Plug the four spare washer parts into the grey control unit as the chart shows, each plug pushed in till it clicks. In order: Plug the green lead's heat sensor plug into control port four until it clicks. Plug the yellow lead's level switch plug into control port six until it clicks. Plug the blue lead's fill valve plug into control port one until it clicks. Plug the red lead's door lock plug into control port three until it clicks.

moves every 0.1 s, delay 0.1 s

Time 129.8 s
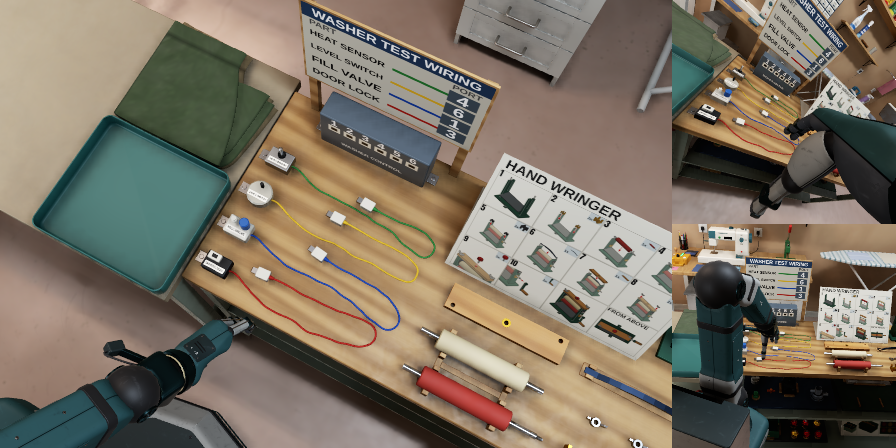C572 R449777285499600501575500567096t515488623i521606624m504606625e381667218

hold
Rm500498500
Ri498500500m500481499
Ri496500500m500456485
Ri495500500m501444462
Ri496500500m502456456
Rm502480467
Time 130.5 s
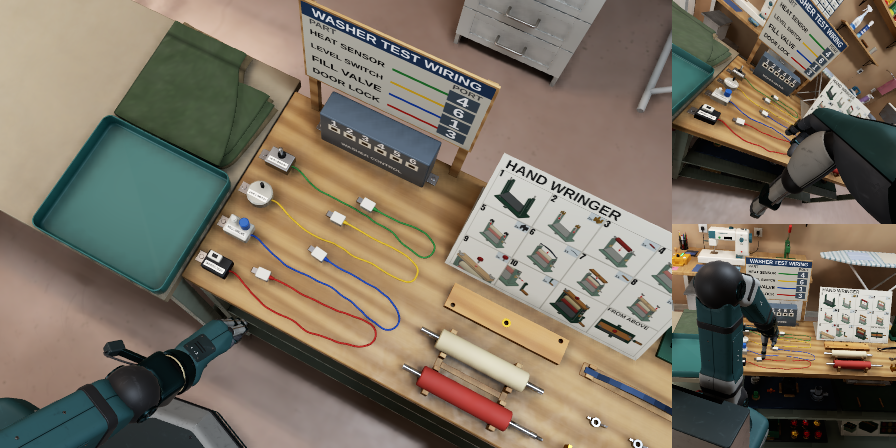C572 R449777285499600501575500567074t515488623i517605624m505549593e381667218

Rm501495485
Rm501498493
Rt500501501i500498501m500500495
R494501507501500501500t500511501i500483501m500500496
R485502519503499503500t500512501i500484501
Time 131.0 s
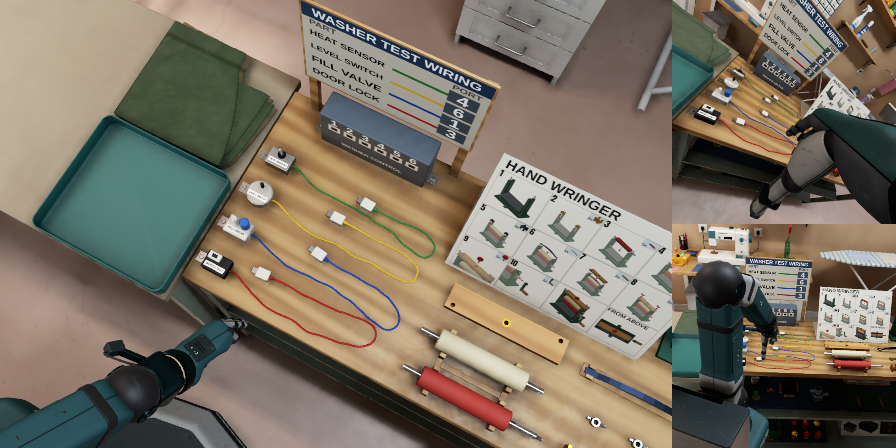C572 R449777286499600501575500567071t515488623i516604624m506543575e381667218

R475504531504498505500t500513501i500487500
R467505541506498507500t500509501i499489500
R461506546506499509500i499487500
R459506547506499510500t500503498i500487500
R455506544506499510500t500507499i500488500
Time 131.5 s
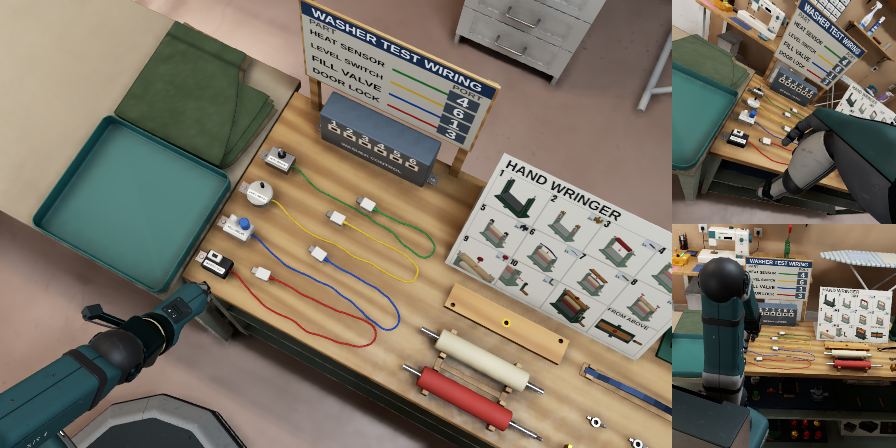C572 R432780307486598510573504569042t515504625i515578625m506544574e385668225

R450505540505499510500t500510500i500488500
R445505533504498510500t500511500i500495500
R442505527504498510500t500511500i500495500
R439506522504498510500t500510500
R438506518503498510500t500511500
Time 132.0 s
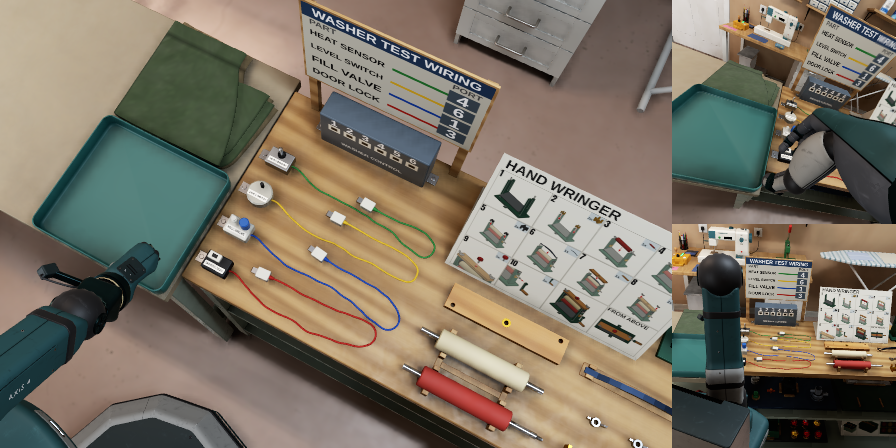C572 R407782323470594516570510571024t515517625i515568626m506544574e386669232

R437506512502498511500t500503499i501494499
R436506508501499511500t501515496i502483495m500500498
R435506502501498511500t500504499i500495499m500499500
R435505497500498510500t501514497i502490497m500500498
R444504495500498509500t499497502i499510503m500500501
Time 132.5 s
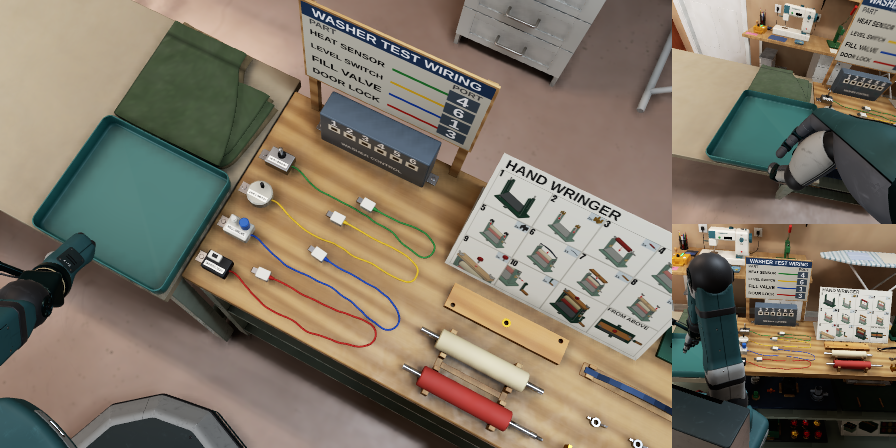C572 R371786327452586516564522574004t516531623i516557623m506543573e381669237

R457503494500498507500i499509502
R473502495
hold
R495500499500500501500
hold
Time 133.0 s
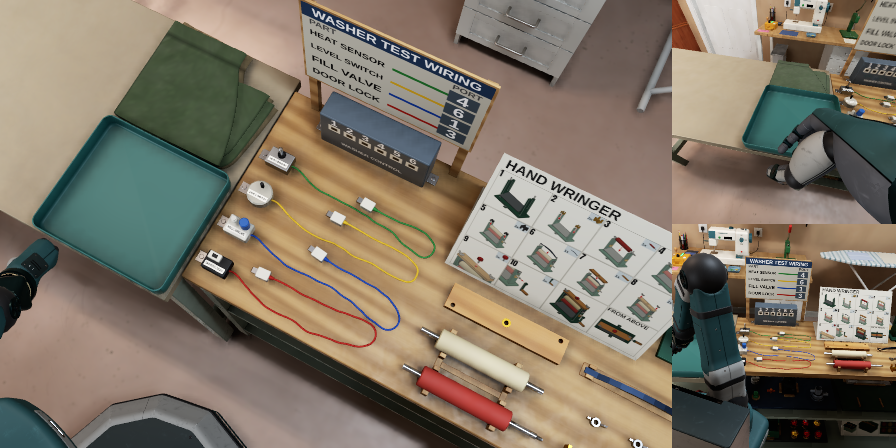C572 R360787326446583515561526575012t515528624i516566625m506544574e379670237

hold
hold
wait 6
B500500495
B500500488
B500500478
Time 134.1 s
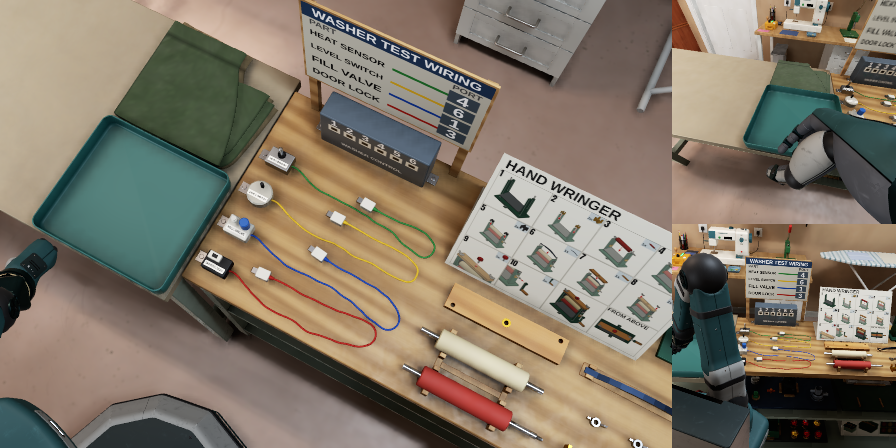C572 R359787325446583516561526574012t515528624i516566625m506544574e379670237

R501500500 B500500469
B500500460
B500500453
B500500446
B500500439
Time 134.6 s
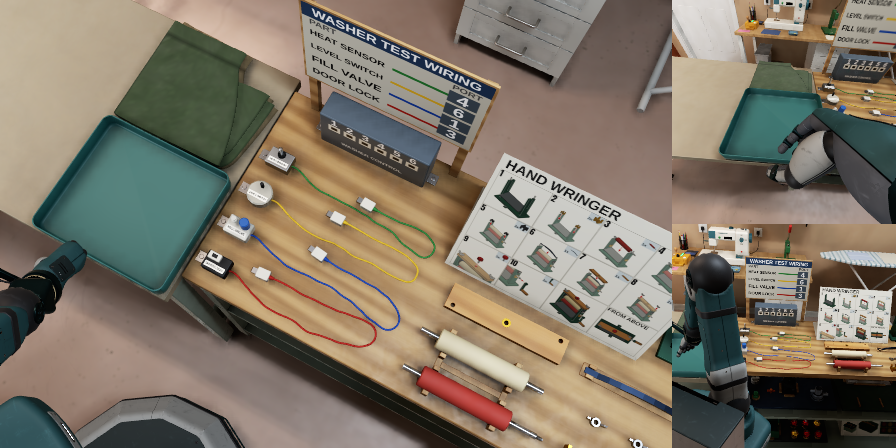C572 R374787326448583522570526566012t515528624i516566625m506544574e382670236

R501500500 B500500433
B500500428
B500500425
B500500421
B500500419
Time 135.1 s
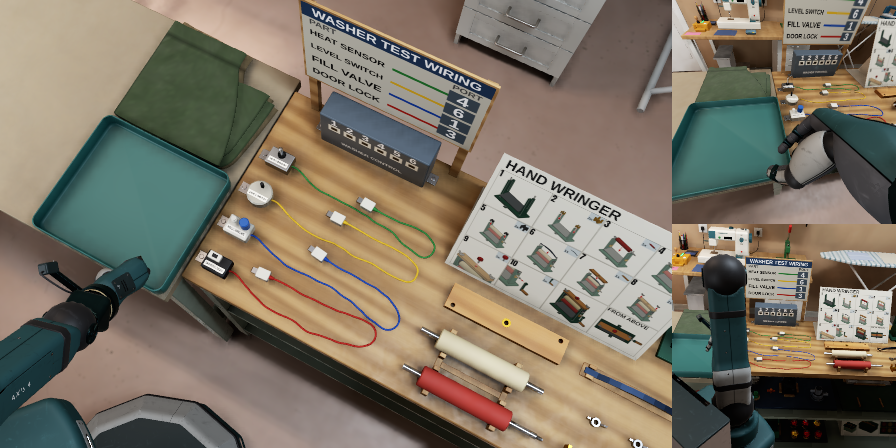C572 R404787321456583535585526546012t515528624i516566625m506544574e389670232

B500500418
B500500418
B500500419
B500500420
B500500423
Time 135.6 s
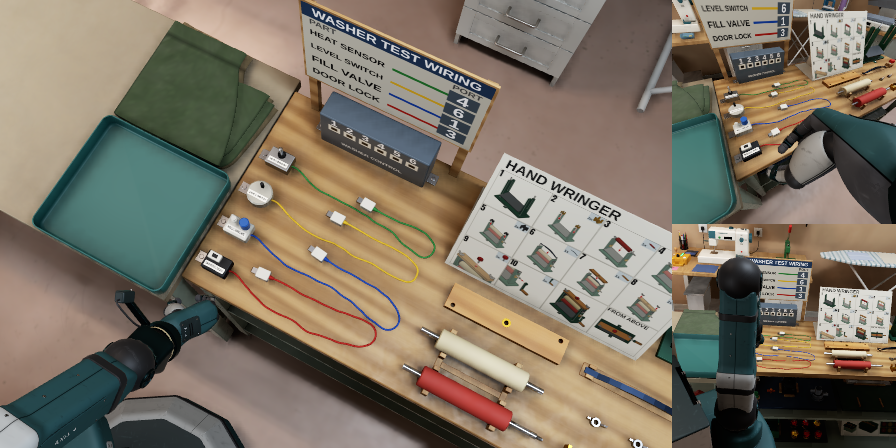C572 R440787303470583547595526515012t515528624i516566625m506544574e396670223

B500500427
R500500499 B500500432
B500500437
B500500444
B500500451
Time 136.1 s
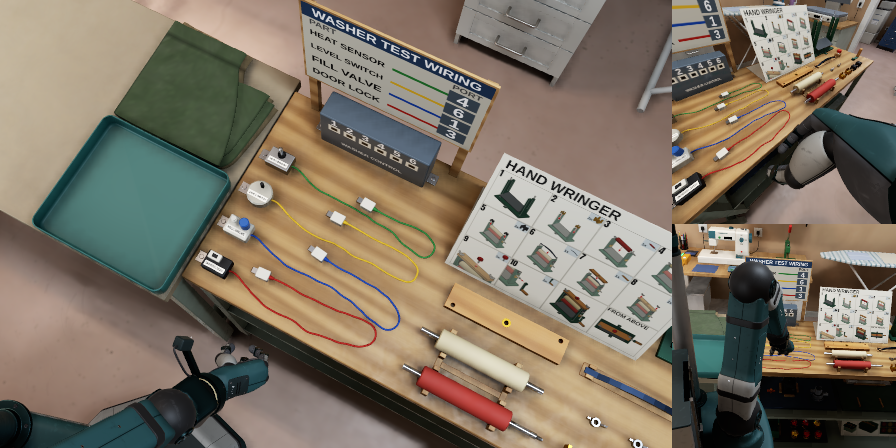C572 R462787281483583554596526490012t515528624i516566625m506544574e399670216

R500499500 B500500459
B500500467
R500500500 B500500475
B500500484
R499500501
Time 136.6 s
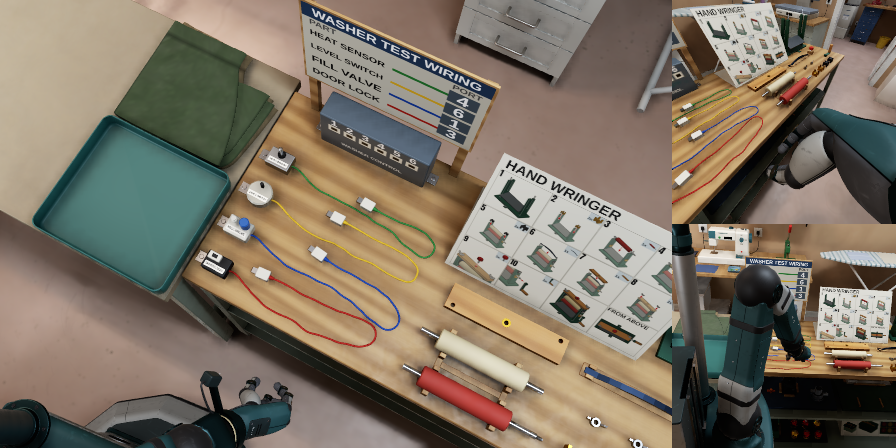C572 R470787269490583555594526479012t515528624i516566625m506544574e400670213

B503500501
B510500506
B518500510
B526500514
B533501518
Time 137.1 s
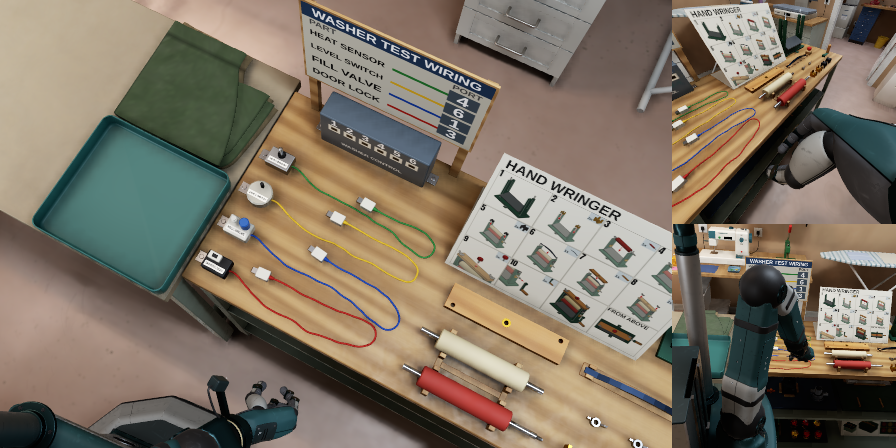C572 R473787268489583555594526479012t515528624i516566625m506544574e404670212

B540501522
B546501524
B552501527
B558502531
B562502533
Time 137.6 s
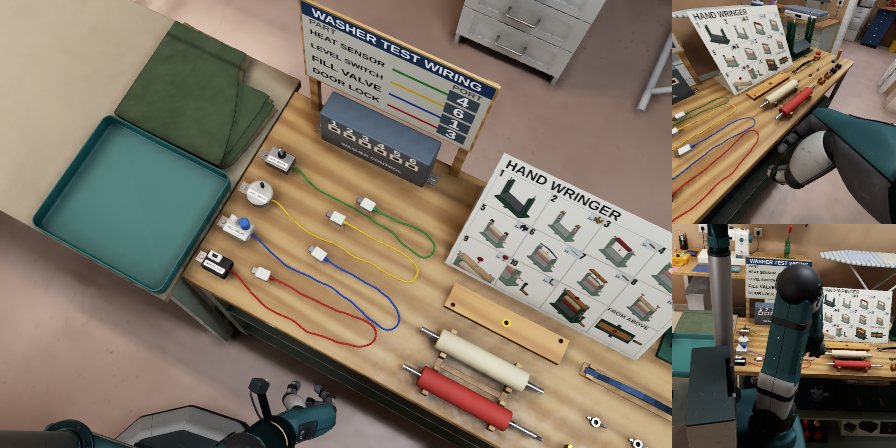C572 R489787269485583554596526487012t515528624i516566625m506544574e424670207

B565502534
B568502535
B571503537
B571503538
B571503537
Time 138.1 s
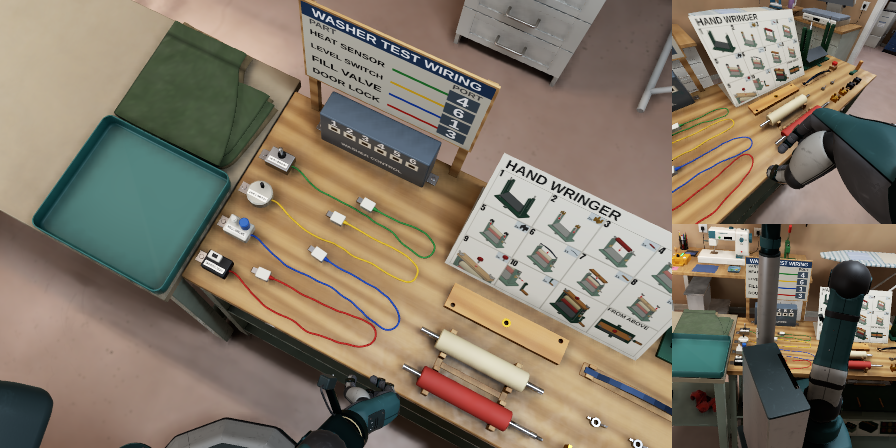C572 R514787273478583552596526500012t515528624i516566625m506544574e458670202

B571502536
B570502535
B567502536
B564502535
B560502532
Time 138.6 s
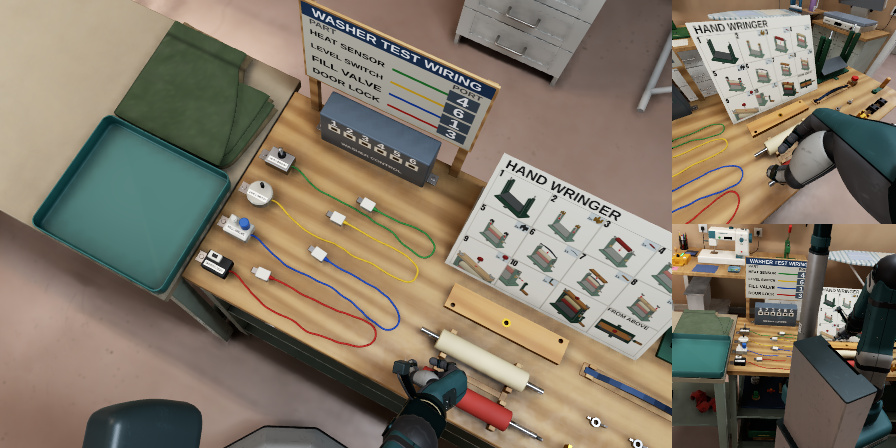C572 R542787281470582548595526515012t515528624i516566625m506544574e500670203

B556502529
B550502526
B544501522
B537501518
B530501515
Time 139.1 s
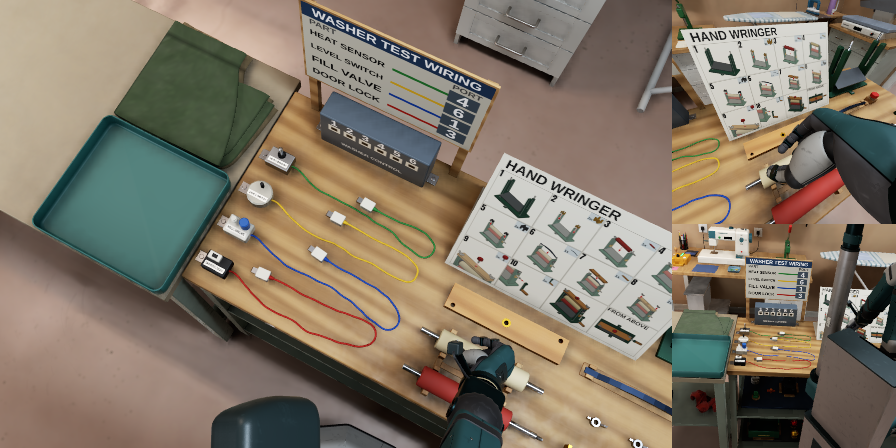C572 R559787289465583545593526524012t515528624i516566625m506544574e524670207

B523501512
B515501507
B507500503
hold
hold
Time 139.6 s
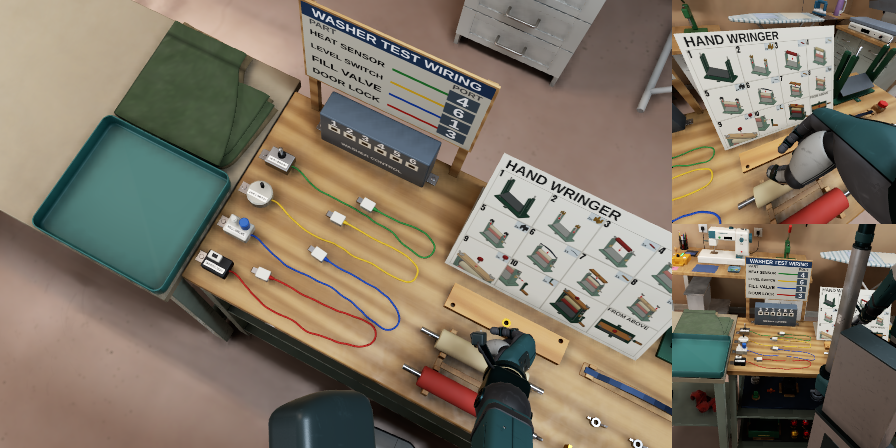C572 R565787292464583543593526527012t515528624i516566625m506544574e531670208

hold
R501500500
hold
hold
R493505514499495499500 B500500500
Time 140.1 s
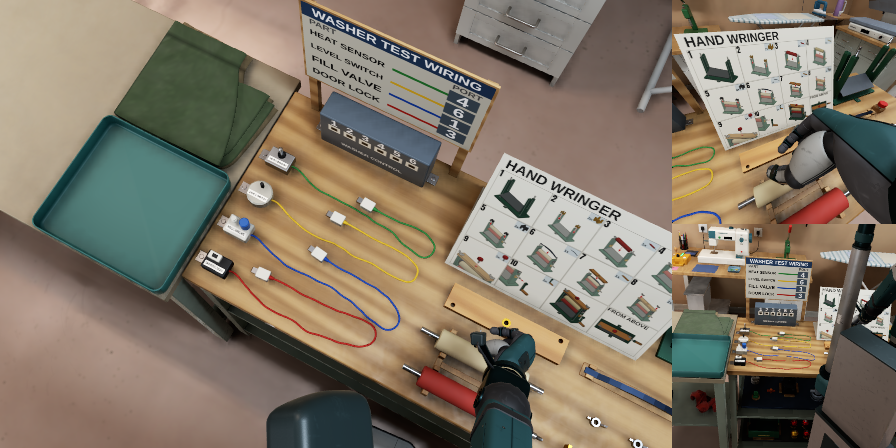C572 R565787292464583543593526527012t515528624i516566625m506544574e531670208

R485510530498490498500
R477515544497486498500
R472518552496483497500
R469519555496482497500
R468519556497483497500
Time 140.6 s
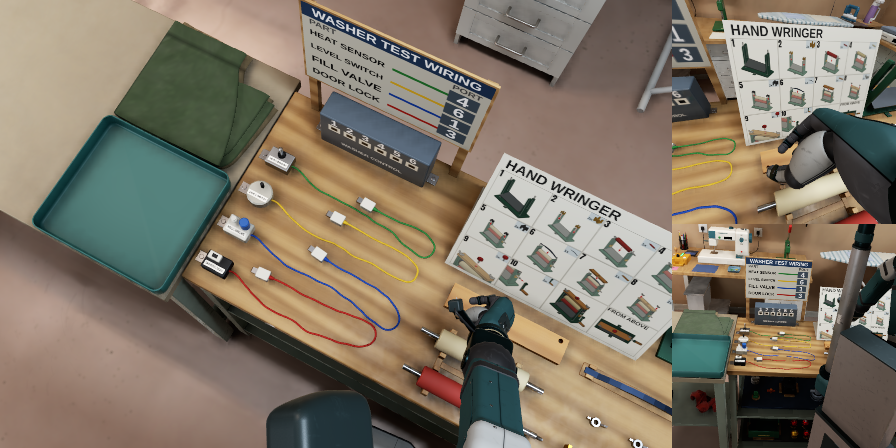C572 R556793309459586532586525544012t515528624i516566625m506544574e534675223

R468519557497484497500
R468519556497484497500
R467519556498485496500
R467519556498486497500
R468519556498486497500
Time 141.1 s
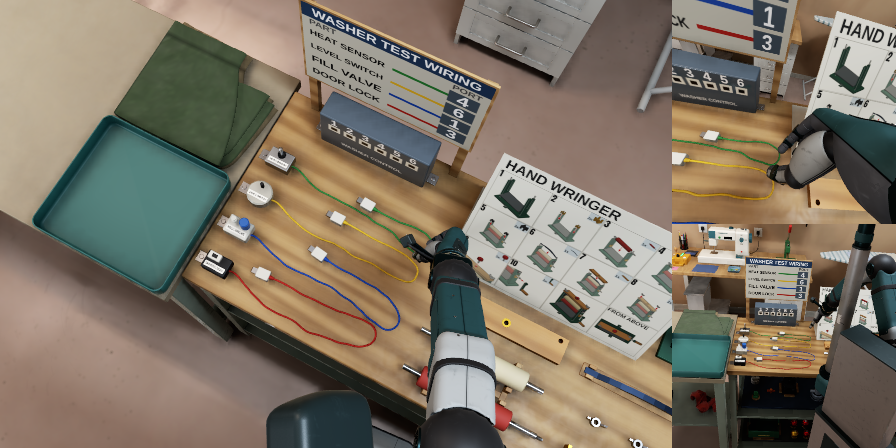C572 R540803338458590513571524566012t515528624i516566625m506544574e532689247

R469519554498487496500
R475515543499490497500
R483510530500493498500
R491504515
hold
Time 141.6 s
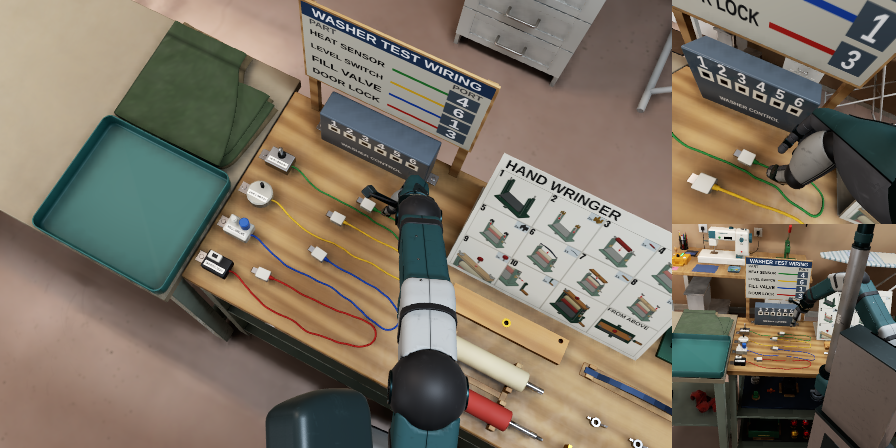C572 R527812362462592500557524578012t515528624i516566625m506544574e527709264

R499499500501500500500
hold
R500500500
hold
hold
hold
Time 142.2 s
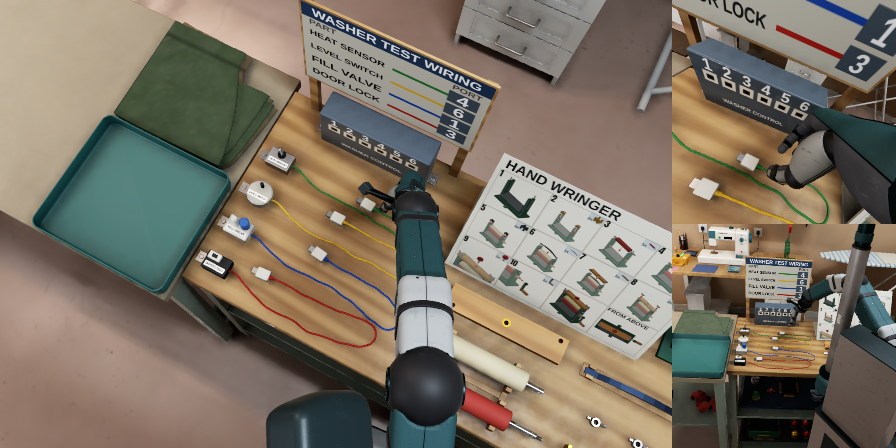C572 R526813364462592500557523579012t515528624i516566625m506544574e527710265

hold
R490512508499497499500t500502500
R481524515499494499500i499499500
R481527514t500501500
R488521508i500499500
R493515503
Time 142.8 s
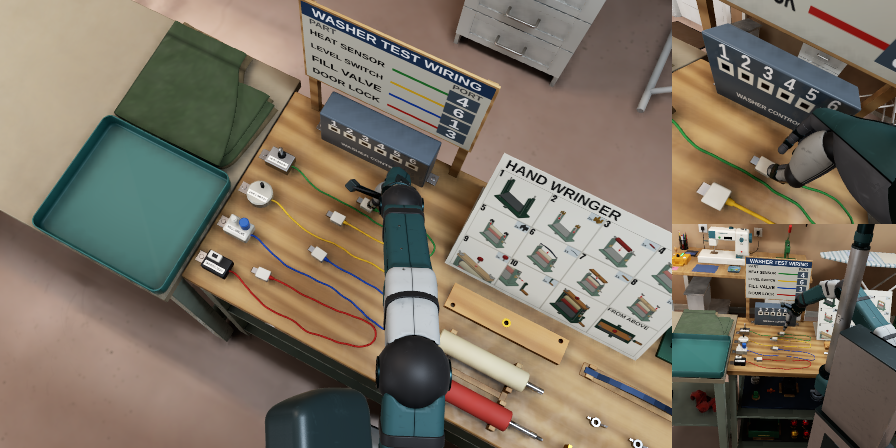C572 R520822369463593497552524582011t515529624i515565625m506544574e525718269

R497511502501500500500
R499510501
R500507500
R499504498
R498502496
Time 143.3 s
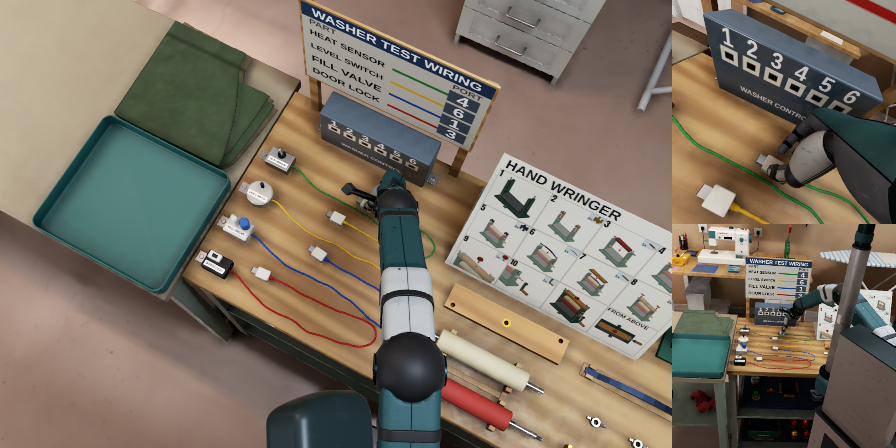C572 R518827369462593498552523582011t515529624i515565625m506544574e524723271

R497502495500499500500
R497502495
R498502495499500500500
R498503496499500500500i500495500
R498503496501500500500
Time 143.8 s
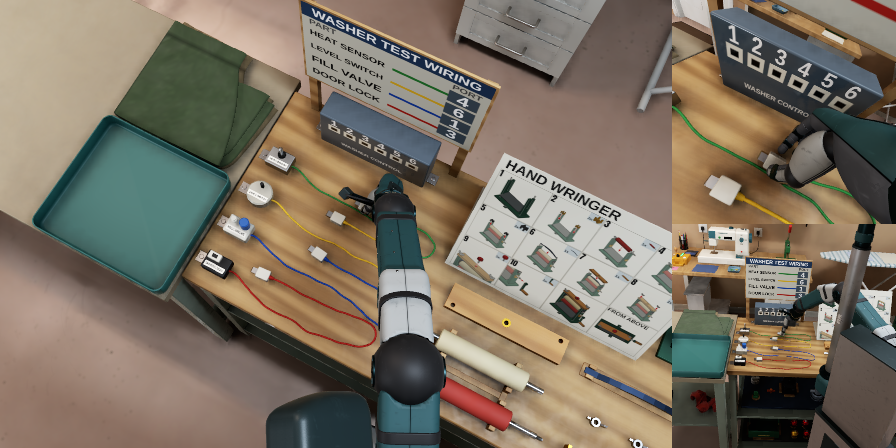C572 R517827367462593497552524582011t515528624i515565625m506544574e523722270

R498502495504500500500i500495500
R498502494508501501500i500494500
R498502493512501501500i501495500
R498501493515501501500i501494500
R498501494516501501500t500503499i500498499
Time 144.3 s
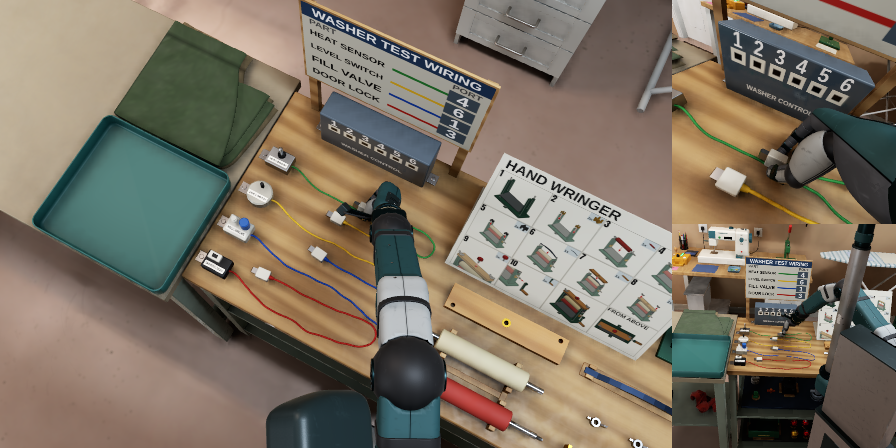C572 R516828365462592510552512584008t515528625i516558626m506544574e523718269

R499501495514502502500t500506499i500496499m500500498
R500502497511504504500m500500497
R500501498510505505500t501506499i501495499
R500502497510504505500i501494498m500500497
R500502498510503504500m500500497
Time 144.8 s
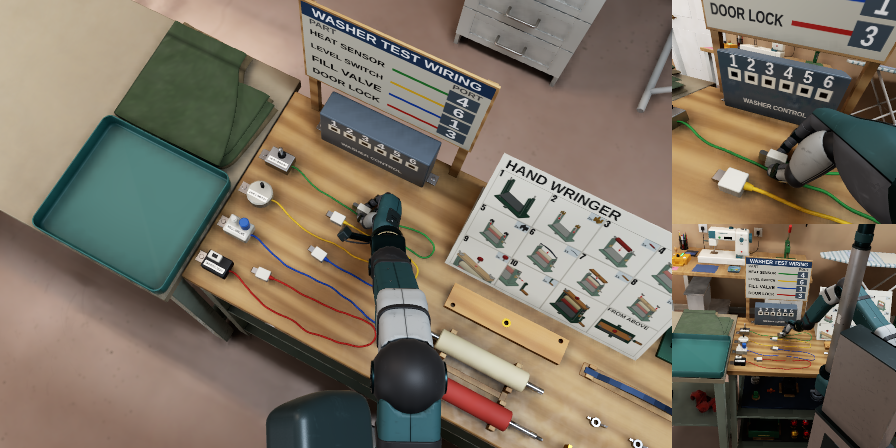C572 R515828364458584534557496582006t515529624i516557626m506544571e523716268

R500502498510503504500
R500502498510503504500
R500501498510503504500
R500502498510503505500
R500502499510503505500
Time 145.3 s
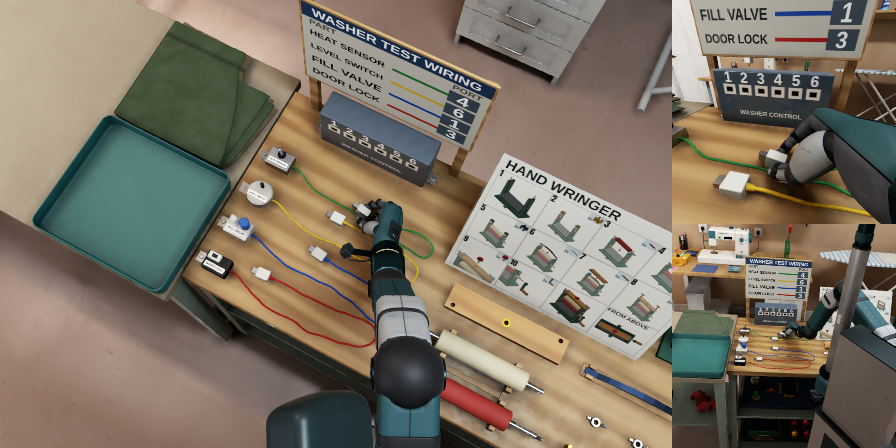C572 R515828363455573551562485577006t515529624i516556626m506544569e523719269

R501502499509503505500
R501503499509503506500
R500503499511504508500
R500504499511504510500
R501503499507503508500
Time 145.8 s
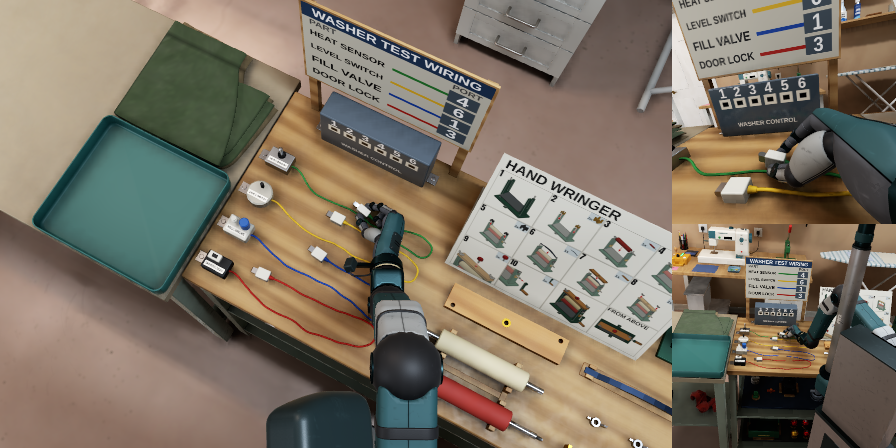C572 R515828363450556566569480570006t515529624i516557626m506544569e523726272

hold
R500501500
hold
Rt500507499i501493498
Rt500511497i502488496m500500499
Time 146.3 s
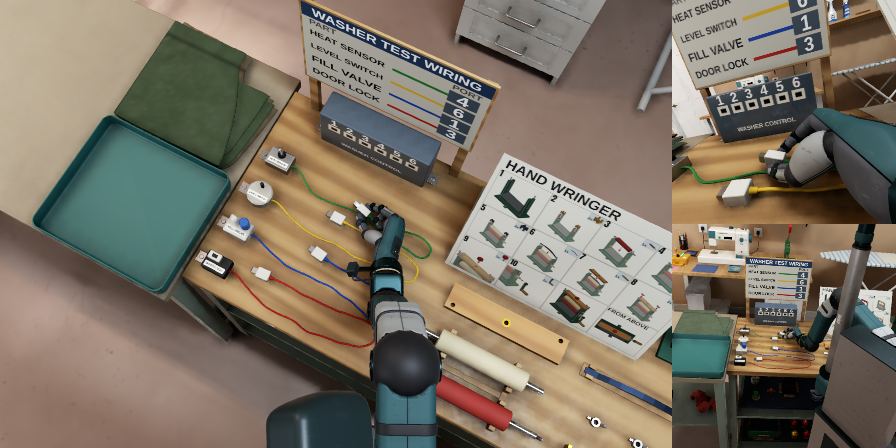C572 R515829363448551569571480568006t516530624i516557626m506544569e523729273

R500499500500500501500t501516495i503484494m500500497
R501492501496502506500
R501483501492505513500m500500497
R501475500489508521500m500500497
R501474500487511525500
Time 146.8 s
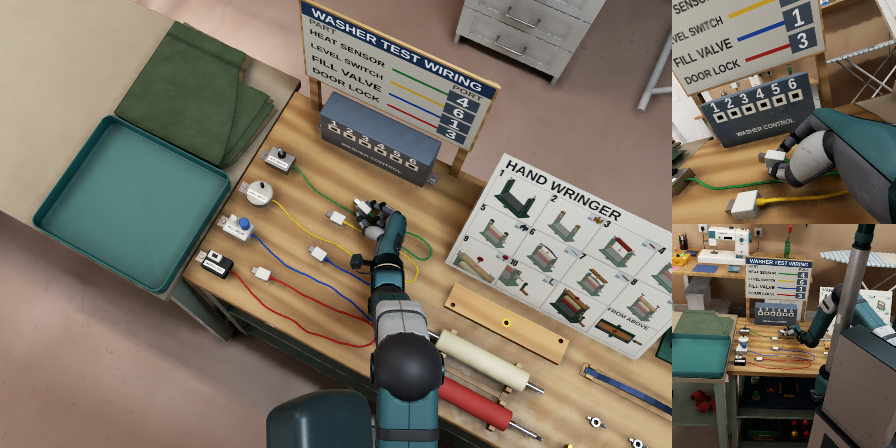C572 R515824363445549568576496565004t515531624i517556626m506544565e523724271

R501479501488513527500
R500484502489514527500t502515496m500501499
R498487504491515527500
R497488505492516527500
R497490506492517526500
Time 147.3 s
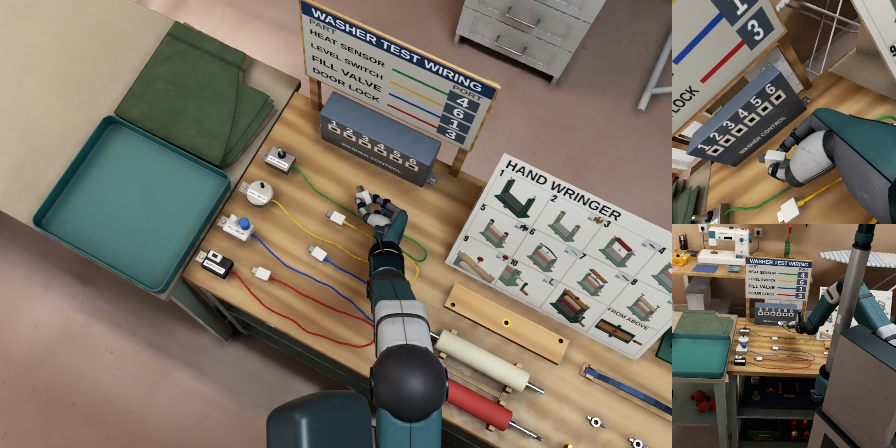C572 R515814365441532574578548541005t515531624i517556626m506545563e522711266

R498491507493517526500
R498493508494518526500
R497494509494518525500
R496496509496518525500
R497498510497519525500
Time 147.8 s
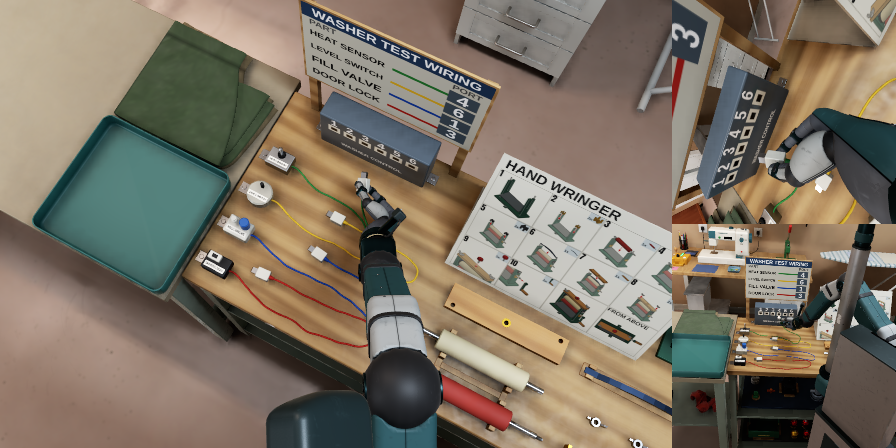C572 R514809370457516589554584511005t515531624i517556626m506545563e520709264

R502503515498520525500
R505507519498520524500
R506508517499517520500
R505506513499512514500
R504503507500506507500
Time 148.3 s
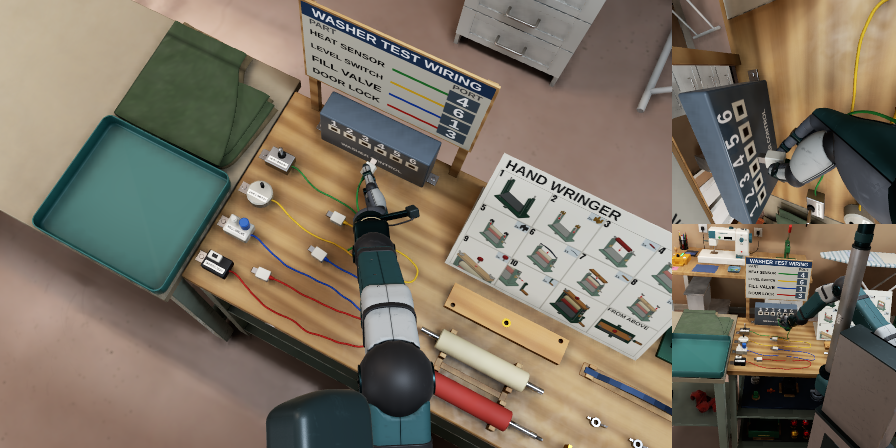C572 R516811378484506599515599496005t515531624i517556626m506545563e518714267

hold
hold
hold
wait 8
R500503505501500500500
R501506510
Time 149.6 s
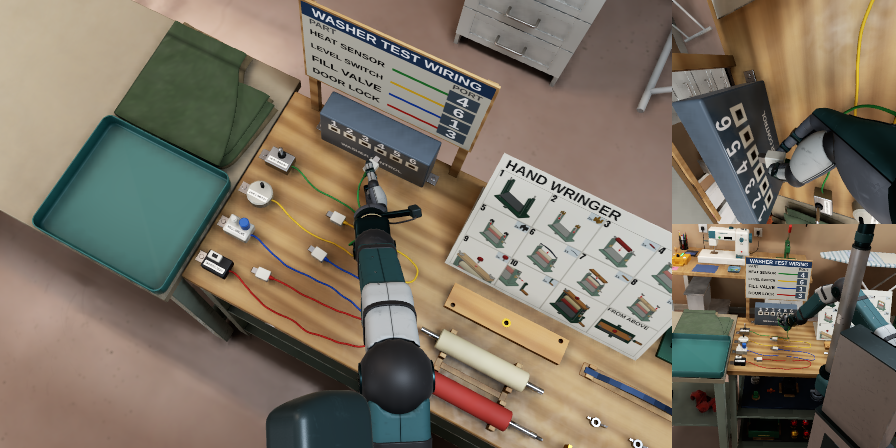C572 R517812380487505599512599496005t515531624i517556626m506545563e519717268

R502505509501501501500
R503501506
R502499503
R502499503
R503498502
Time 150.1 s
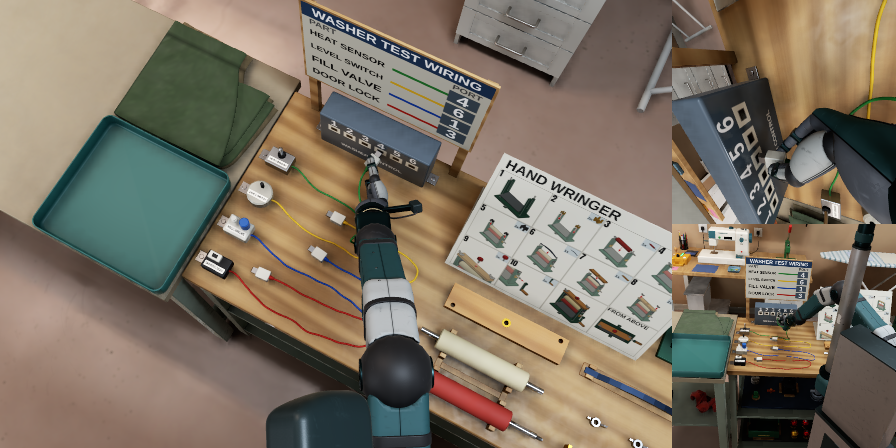C572 R518813383488504599511599497005t515531624i517556626m506545563e519720270

R504497500500500500500
R504496500
R504495501501501500500
R504494501
R504494502502501500500
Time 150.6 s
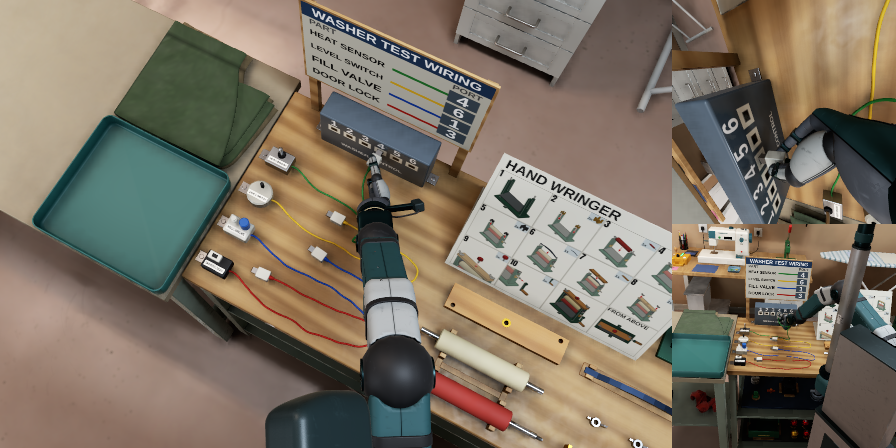C572 R519812383489504599511599497005t514531624i517556626m506545563e520719269

R504496503503500500500
R503499503503500500500
R502498504499500500500
R501496505497500500500
R502496505499500500500
